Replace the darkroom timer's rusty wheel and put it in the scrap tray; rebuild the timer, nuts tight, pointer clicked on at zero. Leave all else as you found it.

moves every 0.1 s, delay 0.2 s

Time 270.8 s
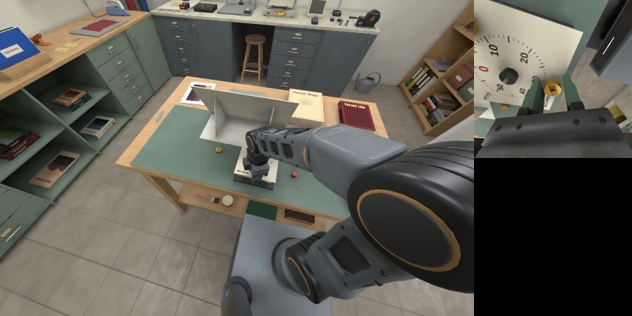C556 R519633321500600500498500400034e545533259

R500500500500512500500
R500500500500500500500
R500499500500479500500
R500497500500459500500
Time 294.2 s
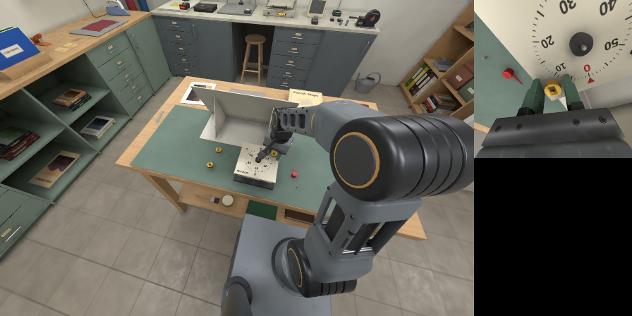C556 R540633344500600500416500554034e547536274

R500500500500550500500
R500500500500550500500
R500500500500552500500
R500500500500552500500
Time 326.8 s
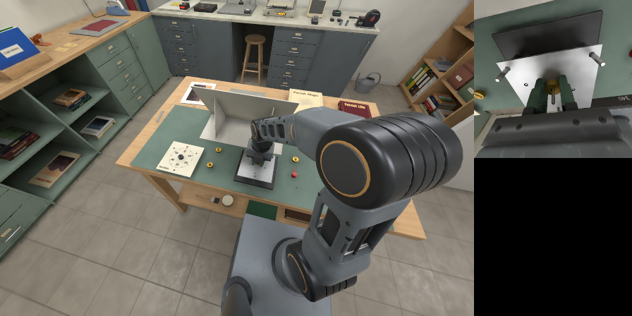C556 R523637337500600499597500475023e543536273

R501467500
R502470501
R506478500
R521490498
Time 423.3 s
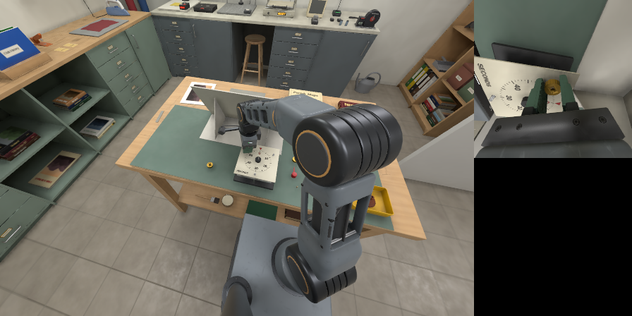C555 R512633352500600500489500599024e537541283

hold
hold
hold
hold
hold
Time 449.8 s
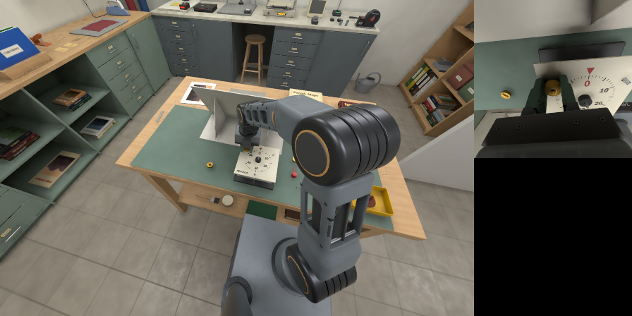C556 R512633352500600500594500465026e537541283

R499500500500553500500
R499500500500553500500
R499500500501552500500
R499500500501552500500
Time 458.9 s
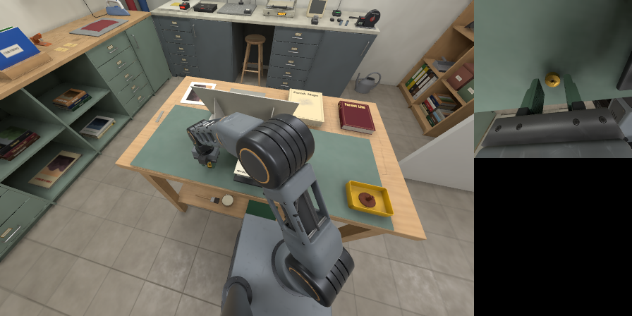C555 R471646341500600500597500476036e517550287

hold
R500505501
R500510501
R500511501
R500509500
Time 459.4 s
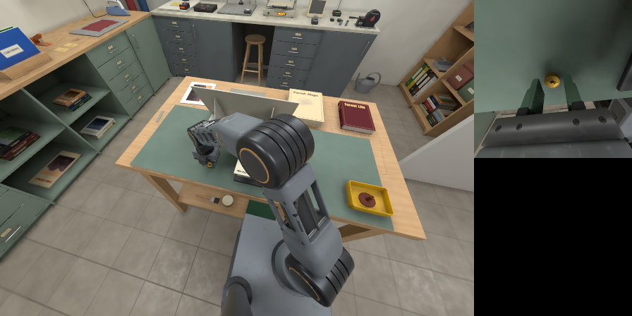C555 R471648341500600500597500476036e516551288

R500505500
R500502500
hold
R500500500500500501485
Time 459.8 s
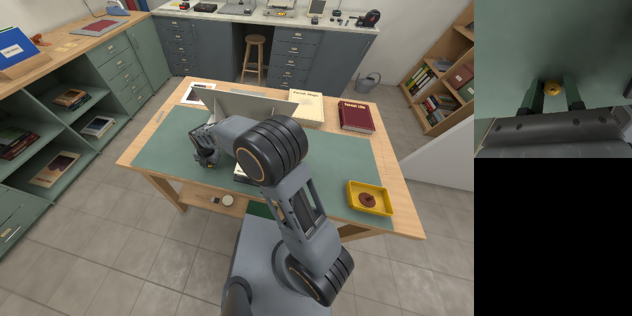C556 R471651341500600500597500476036e516552289

hold
hold
hold
hold
hold
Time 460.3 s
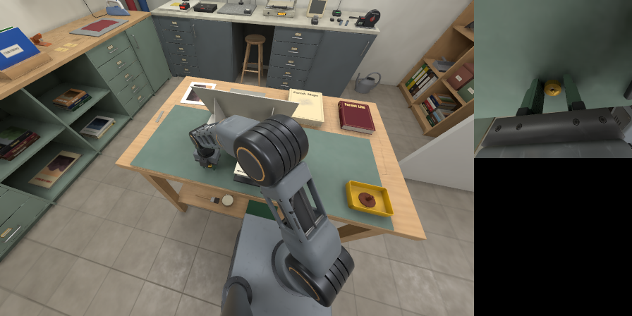C556 R471651341499600500597500476033e516552289

hold
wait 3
R504493498500495500500
R509486496500487500500
R517481493500474500500
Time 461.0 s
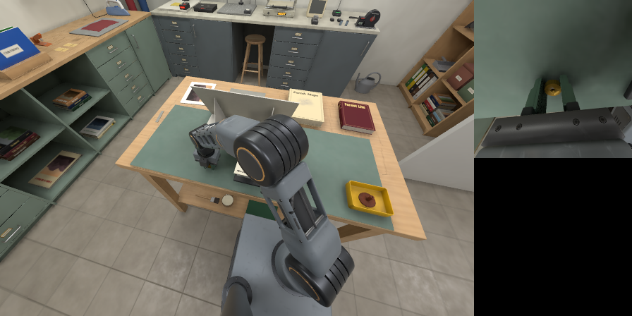C556 R471651341500600500597500476026e516551288

R524479491500462499500
R525479490500455499500
R524481490500453499500
R523484490500452499500
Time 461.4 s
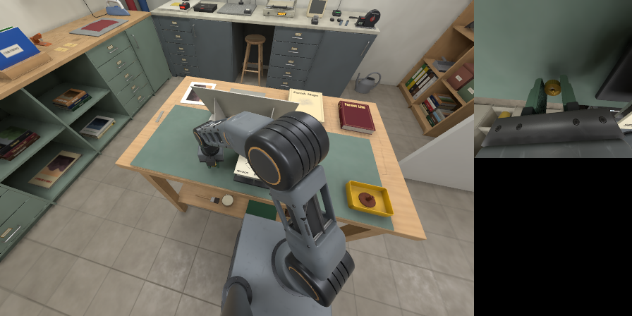C556 R479643338500600500598500520026e524544282

R522485491499452500500
R521486492499451500500
R521486492500452499500
R521487491500452499500
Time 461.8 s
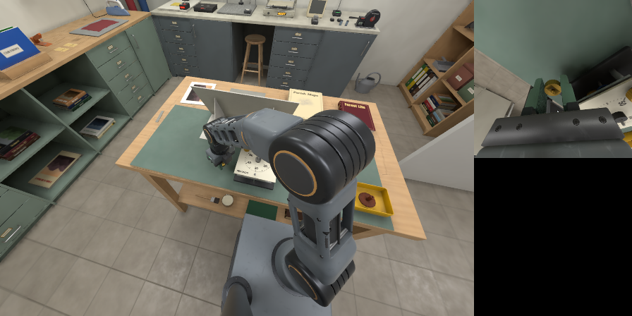C555 R488636334499600500561501579026e531539276

R520488491500452500500
R521488491500451500500
R522488491500451499500
R523489491500452499500
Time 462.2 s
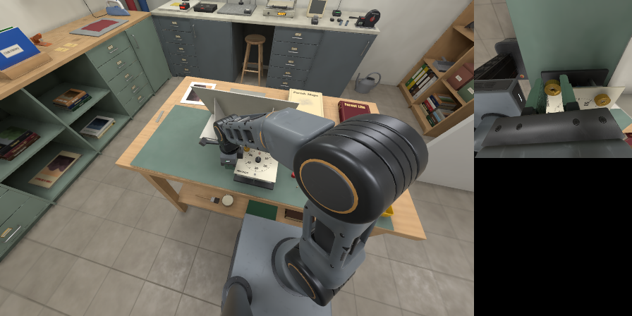C556 R497631330499600500495500600026e537535269

R523490491500452499500
R525490489500452500500
R528492488499452500500
R528499488499456499500
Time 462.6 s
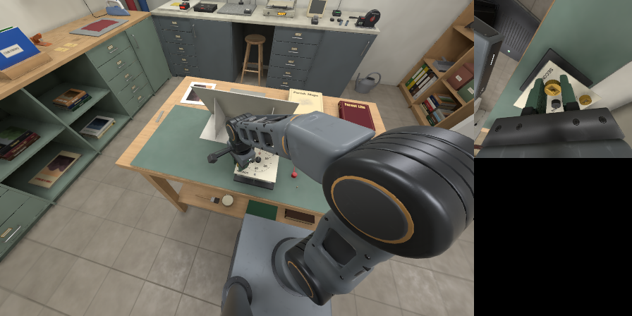C556 R507626326500600500431500572026e543533261

R524506490500463499500
R516512493500473500500
R508514497500483500500
R502510500
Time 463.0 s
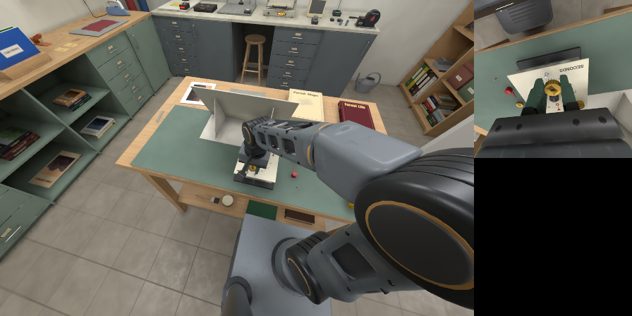C555 R518626322500600500402500521026e547532256

R500504500500498500500
hold
hold
hold
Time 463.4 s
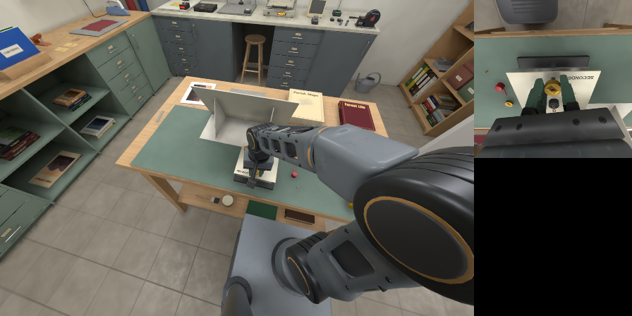C556 R519630321500600500401500510026e546532257

R500500500
R500501500
R500502499
R500504499
R500505500
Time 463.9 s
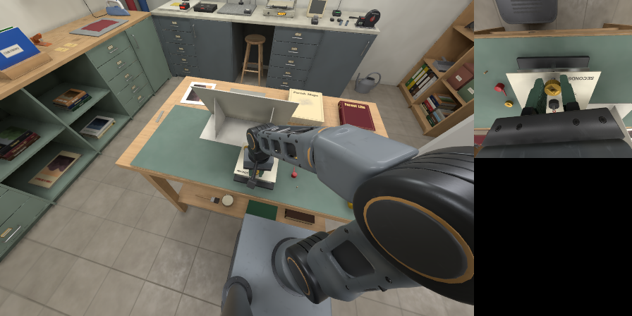C556 R519630321500600500401500510026e546532257

R500506500
R500506500
R500506500
R500505500
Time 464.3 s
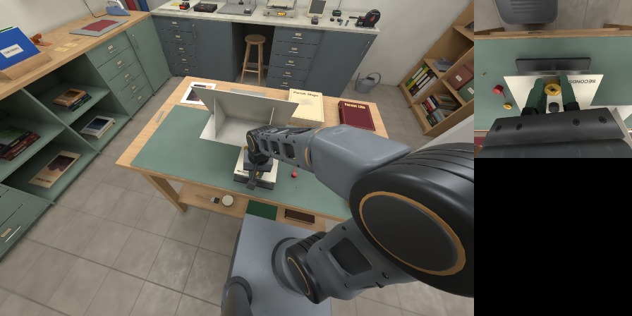C555 R519633321500600500401500510026e545532259

R500500500
hold
hold
hold
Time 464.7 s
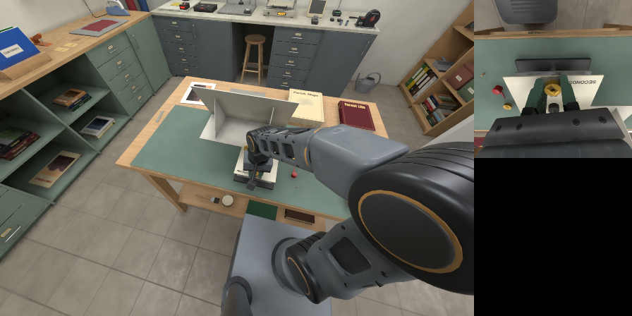C555 R519633321500600500401500510026e545532259

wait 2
R500500500500522500500
R500500500500544500500
R500500500500553500500
R500500500500553500500
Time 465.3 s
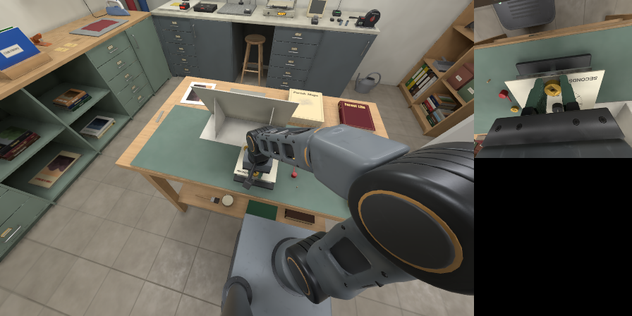C555 R519633321500600500409500540026e545532259

R500500500500554500500
R499500500500554500500
R499500500500553500500
R499500500500553500500
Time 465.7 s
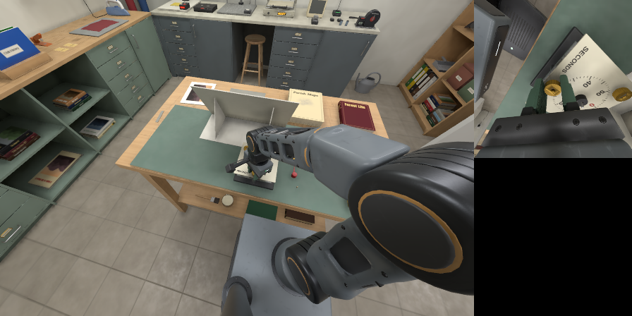C556 R519633321500600500464500593026e545532259

R499500500500554500500
R499500500500554500500
R499500500500553500500
R499500500501553500500
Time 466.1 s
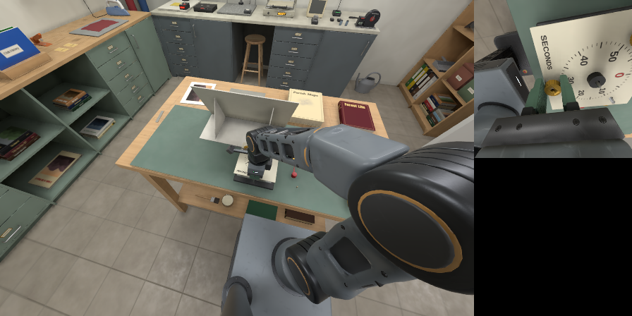C555 R519633321500600500532500595026e545533259

R499500500501554500500
R499500500500554500500
R499500500500553500500
R500500500500553500500
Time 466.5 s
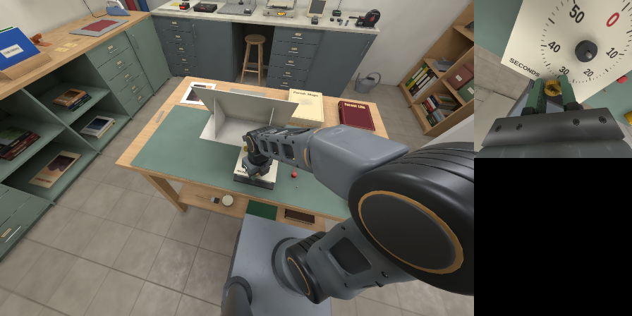C556 R519633321500600500594500535026e545533259

R500500500500553500500
R500500500501554500500
R500500500501554500500
R500500500500553500500
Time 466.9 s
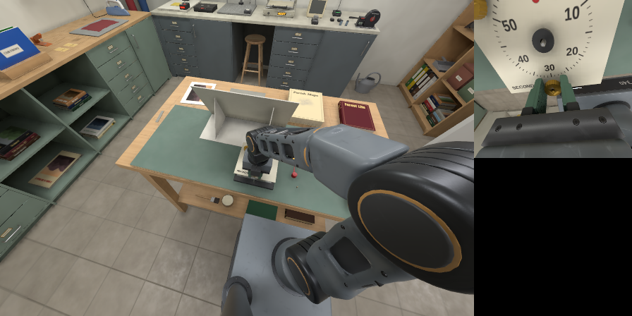C556 R519633321500600500591500458026e545532259

R500500500500553501500
R500500500501553501500
R500500500501554500500
R500500500500554500500
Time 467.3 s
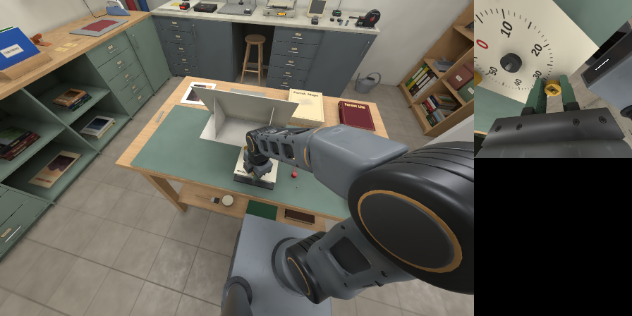C556 R519633321500600500534500406026e545532259

R500500500500554500500
R500500500501553500500
R500500500501553500500
R500501500500550500510
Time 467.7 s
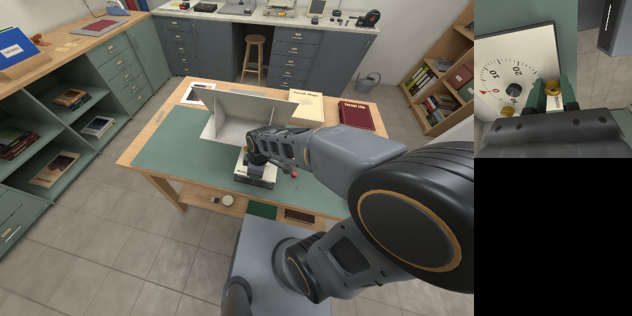C556 R519633321500600500457500410026e545533259

R500501500500532500508
R500500500500512500500
hold
hold
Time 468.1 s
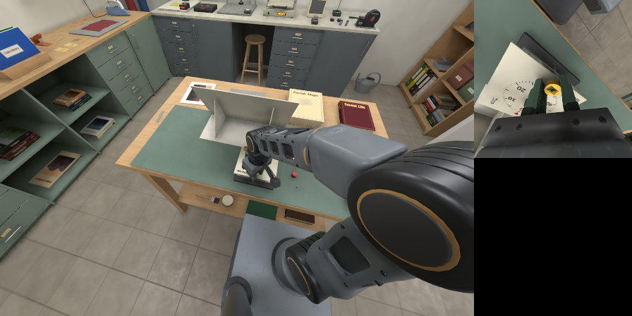C556 R519633321500600500420500440026e545533259

hold
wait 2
R500500500500477500500
R500500500500454500500
R500500500500444500500
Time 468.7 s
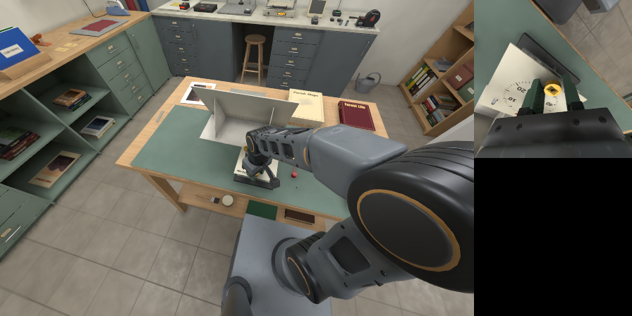C556 R519633321500600500422500437034e545533259

R500500500500443500500
R500500500500443500500
R500500500500444500500
R500500500500444500500
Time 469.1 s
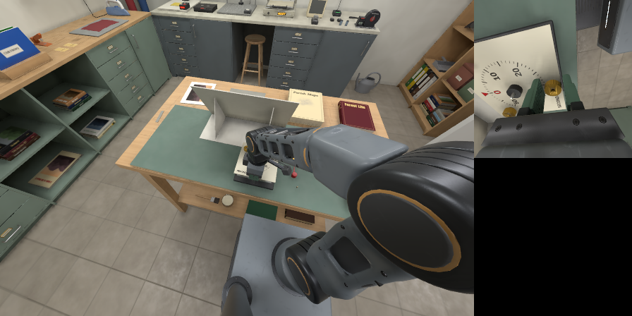C556 R519633321500600500493500400034e545533259

R500500500500444500500
R500500500500444500500
R501500500500444499500
R501500500499444499500
